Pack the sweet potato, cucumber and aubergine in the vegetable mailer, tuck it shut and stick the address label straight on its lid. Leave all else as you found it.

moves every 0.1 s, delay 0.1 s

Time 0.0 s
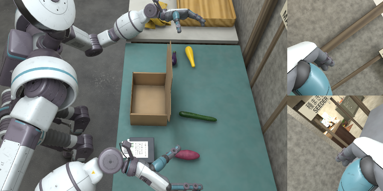C554 R534715330589518541540510409119t521486652i530630654m506630655e375728286 L561734532542502409409505458119t521513652i530370654m506370654e417797560

hold
R500497500e502515504 L500497500
R499491499e507538512 L500490500e499490504
R499483499500500499500e513552519 L500482500e498481507
R499476499e519551523 L500475500500500499500e499475509
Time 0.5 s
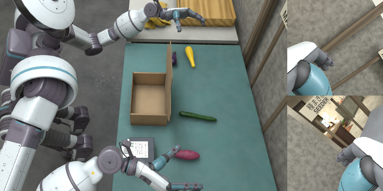C554 R534712329590518541539510409119t521486652i530630654m506630655e376735288 L561731532542502409409505458119t521513652i530370654m506370654e417795561

R500471500e524541523 L500471500e500473508
R500472500500500500500e524529521 L500472500e500473506
R500475500e520518519 L500475500e499474503
R500476500e518513519 L500476500e499474502
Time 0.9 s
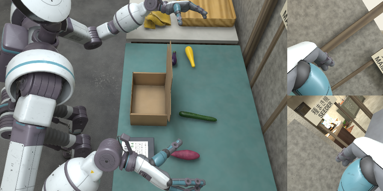C554 R534701329590518541540510409119t521486652i530630654m506630655e384751297 L561720532542502409409506458119t521513652i530370654m506370654e417785564

R500477499e517510519 L499477500e498474502
R500477499e518509520 L500477500e498474502
R499478500e519508522 L500479500e498474501
R500477500e522509525 L500477501e498473501
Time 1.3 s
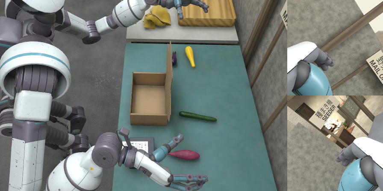C554 R534692329590517541540510409119t521486652i530630654m506630655e392756304 L561710532542502409409506458119t521513652i530370654m506370654e416775565

R500479500e524511530 L500480501e496473501
R501484499e522512535 L500486500e494475499
Re519515536 L500496500500500501500e493482498
R501500500500501501500e515514527 L500503500
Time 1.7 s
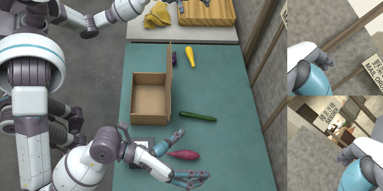C554 R534685329589518541540510409119t521486652i530630654m506630655e401760316 L561703532542502409409506458119t521513652i530370654m506370654e415764565

Re509509512
hold
hold
hold
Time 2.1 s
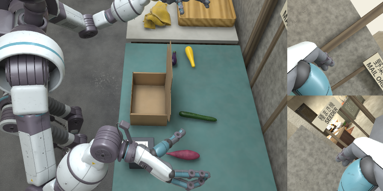C554 R534685330590518541539510409119t521486652i530630654m506630655e404764323 L561705532542502409409505458119t521513652i530370654m506370654e414762564

B499500499
B495501490
B487502473
R498499499 B479504454
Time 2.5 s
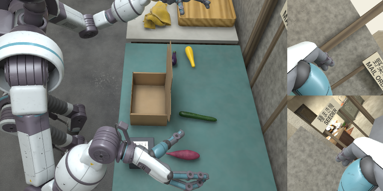C554 R532685327590519539538510408119t521486652i530630654m506630655e403764322 L561705529541502409409505460119t521513652i530370654m506370654e414762564

B472505440
B469506435
B470505438
B475505449
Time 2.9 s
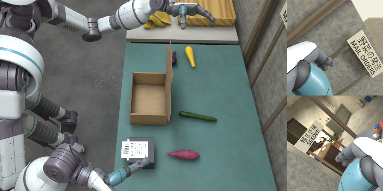C554 R499685302595518524522511403119t521486652i530630654m506630655e375764319 L561704497525502403403506475119t521513652i530370654m506370654e422762557

B484503465
B493501484
hold
hold
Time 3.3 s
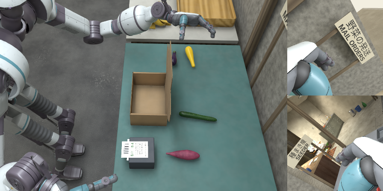C554 R480685292597518516514510402119t521486652i530630654m506630655e353764319 L558704481517502401402506483119t521513652i530370654m506370654e426762550

hold
hold
hold
hold
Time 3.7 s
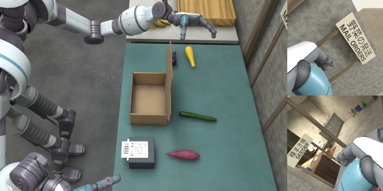C554 R481685293597518516514510402119t521486652i530630654m506630655e354764319 L559704481517502402402505483119t521513652i530370654m506370654e426762551

hold
R502501501 L501501500
R508503509499499500500t500503501i500497501m500496500 L499504503503500500500t500497501i500503501m500504500
R516507518498498500500t500507501i500493501m500493500 L498507506507500499500t500493501i500507501m500507500
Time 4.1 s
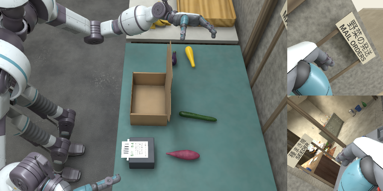C554 R482685293597518516514510402119t521486652i530630654m506630654e354764319 L559704481517502402402505483119t521513652i530370654m506370654e426762551

R527511530496497501500t500510501i500490501m500490500 L498510508510500499500t500490501i500510501m500510500
R534514538494496501500t500511500i500489500m500489500 L499512508512501499500t500489500i500511500m500511500
R538516542493495501500t500510500i500490500m500489500e518505504 L498514509514501499500t500490500i500510500m500511500
R538517543493494500500t500510500i500490500m500489500e518505505 L498515511516500499500t500490500i500510500m500511500
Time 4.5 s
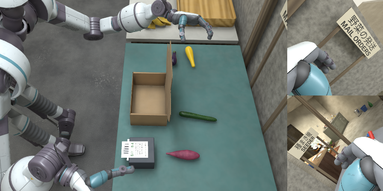C554 R493690305596520519519504402099t522498653i530617655m506618654e359765321 L558709484517516403402509485099t522502653i530383655m506382654e425760556

R537517543493493500500t500511500i500490500m500489500e518505505 L496515511517500499500t500489500i500510500m500511500
R536517543493492499500t500511500i500489500m500489500e519506507 L496515510517500499500t500489500i500511500m500511500
R536516543492492499500t500512500i500489500m500489500e519506507 L496514510518501498500t500496500i500501500m500501500
R536516543492491499500t500511500i500489500m500489500e519505507 L497515509518501498500t500485500i500508500m500504500
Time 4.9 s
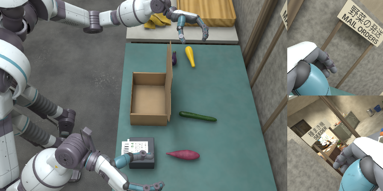C554 R509697325594522526529493404070t522513653i530602655m506603654e369768324 L557718489517540410402515488072t522489653i530396655m506395654e424753566

R536516544491490498500t500503500i500500499m500499500e517503505 L496515509517500499500t500499500i500501500
R536517544490489497500t500507499i500495499m500497499e515501503 L496515509517500499500t500498500i500504500m500505500
R535517544489487497500t500498500i500498500m500498500 L494516508517500499500t500493499i500506499m500505499
R534517544488486497500t500502500i500495500m500495500 L495514508517501498500t500501500i500501500m500502500
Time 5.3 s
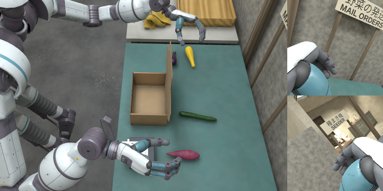C554 R522703341591524535540481410058t522520653i530597654m506599654e375769325 L555724493518558420402519492066t522485653i530399655m506398654e423749571

R533518543487484496500i500500501m500499500 L494517508517501499500t500501500
R532518543486481495500t501515498i500491499m500497499e512483477 L495516508517501499500
R530517541485479495500t500501500i500499500m500499500e513472464 L494517508518500499500
R527517538485478495500t499500500i500499500m500500501e517464457 L493517507518500498500
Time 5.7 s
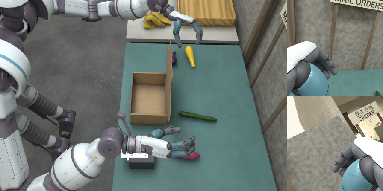C554 R535710360582527550557462427047t522526652i530591654m506595654e381766322 L553731497518575436402522498064t521484653i530400655m506399654e423744576

R523517534485478495500m500499501e519456453 L492519507517500498500
R520516530485477495500 L491520508517500499500
R518514527485477496500 L491521508517500499500
R516515523486478496500 L491520508517501499500
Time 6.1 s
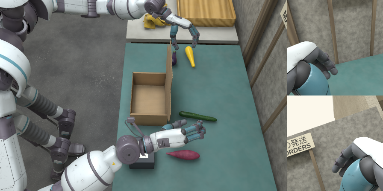C554 R544717375567534566571445457051t521522653i530593655m506594655e389751305 L550739501520587456403524503064t521484653i530400655m506399654e421741580

R513513516488481497500 L492519507514501499500
R509510511490485498500 L494515506511500499500
R508507509492488499500 L494514505509500500500
R507507510492488500500 L494513505509500500500
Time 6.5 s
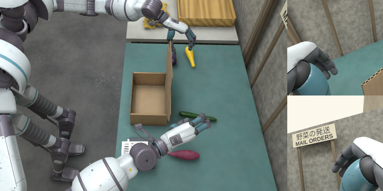C554 R548723383552543574576437484051t521522653i530593655m506593655e401728291 L547747504522594472403525508064t521484653i530400655m506399654e419739582

R507507509492489500500 L494513505508500499500
R507507507492489499500 L495513505508500499500
R506509508493489499500 L494513504508500500500
R507507508493489499500e526465498 L495512504508501500500
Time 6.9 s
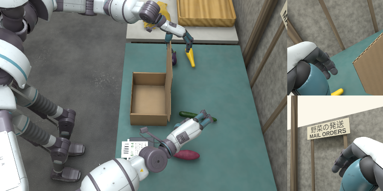C554 R550726388541551576576435503051t521522653i530593655m506593655e411711286 L545752507522596483404524511064t521484653i530400655m506399654e418739583

R507510510491489500500e527469502 L494514505508501500500
R508511512490488500500e529472505 L494515506508500499500
R509512513489487499500e531475508 L493515506508500499500
R511517516487484499500e536478513 L493517506508500499500
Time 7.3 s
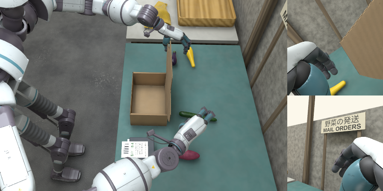C554 R553731392530559575573435522051t521522653i530593655m506593655e422699286 L542758509523597494404524514064t521484653i530400655m506399654e416739584

R514520519484481499500e544477520 L493515505508500499500
R516523522482480500500 L494514505507500500500
R517526523482480499500 L495513505506500500500
R517528524481480499500 L497509504504500500500
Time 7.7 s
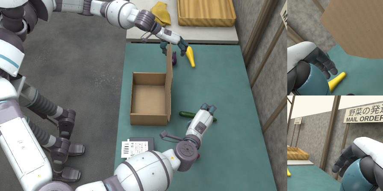C554 R557740399513574566562442553051t521522653i530593655m506593655e438691294 L540764512524597504404523516064t521484653i530400655m506399654e414740585

R518529524481481498500
R520529525480481497500
R520533526480482497500
R520532525481483497500
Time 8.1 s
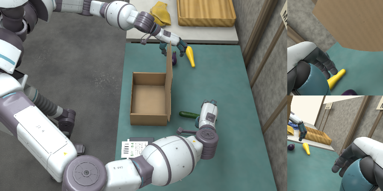C554 R564753408500589546542458581051t521522653i530593655m506593655e457685309 L539765512524597507404522517064t521484653i530400655m506399654e413740585

R518530523483485497500
R515524518487488497500
R511517514490492497500
R506510507494496498500
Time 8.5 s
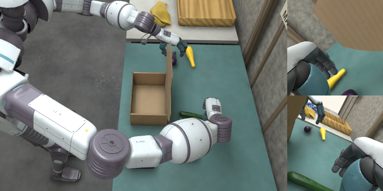C554 R571764416497596527523474594051t521522653i530593655m506593655e473684329 L539765513524597507404522517064t521484653i530400655m506399654e413740585

hold
hold
hold
hold
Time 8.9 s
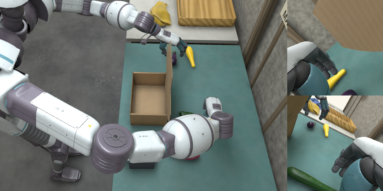C554 R572766417497597523521478595051t521522653i530593655m506593655e475684334 L539765512524597507404522517064t521484653i530400655m506399654e413740585

R499510506t500503500i500497500m500497500
R498519512t500505500i500496500m500495500 L500500500
R497528515i500496500
R498528512500501500500t501508499i500495499m500497499
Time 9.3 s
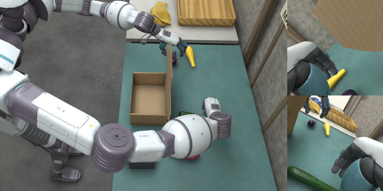C554 R571771420497597523521478595045t521525653i530590655m506590655e476686335 L539765512524597507404522517064t521484653i530400655m506399654e413740585

R498526508t500499500i500499500m500499500
R499522503t500501500i500498500m500499500
R500515502t500498501i500501501m500500501
R499512501i500501500
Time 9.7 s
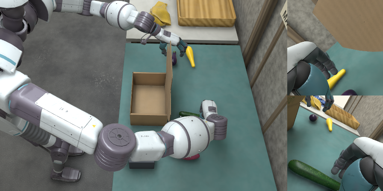C554 R571781423497597523522478595040t521528653i530587655m506588655e476693339 L539765512524597507404522517064t521484653i530400655m506399654e413740585

R500507501m500501500
hold
hold
hold
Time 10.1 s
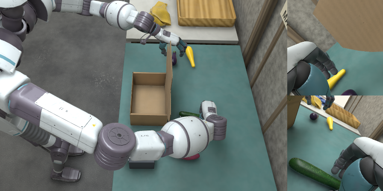C554 R571781422497597523522478595040t522528653i530589654m506589655e477693339 L539765512524597507404523517064t521484653i530400655m506399654e413740585

hold
R499504501t499502500i500497500m500496500
R499503501t499504500i500495500m500495500
Rm500495500
Rt500504500i500495500m500495500
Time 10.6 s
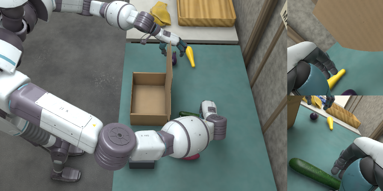C554 R570781423497597523522479595037t521529653i530586654m506586655e477693339 L539765512524597507404522517064t521484653i530400655m506399654e413740585

Rt500504500i500495500m500495500
Ri500495500m500495500
Rt500504500i500495500m500495500
Rt500504500i500495500m500495500
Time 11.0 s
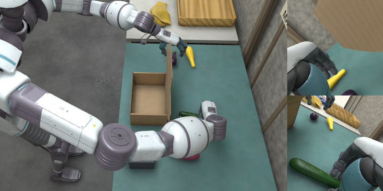C554 R570781423497597523522478595026t522533653i530580655m506580655e477693339 L539765512524597507404522517064t521484653i530400655m506399654e413740585

Rt500504500i500495500m500495500
Rt500504500i500495500m500494500
Rt500502499i500498499m500499499
Rt500510497i500495498m500498498
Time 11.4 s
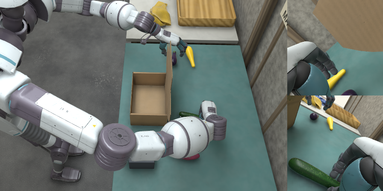C554 R570781423497597523522478595019t522536653i530575655m506574655e477693339 L539765512524597507404522517064t521484653i530400655m506399654e413740585

R500502500t501517495i500491496m500496497
R500499500t501519495i500489497m500494498
R500491499i500489496
R499481495
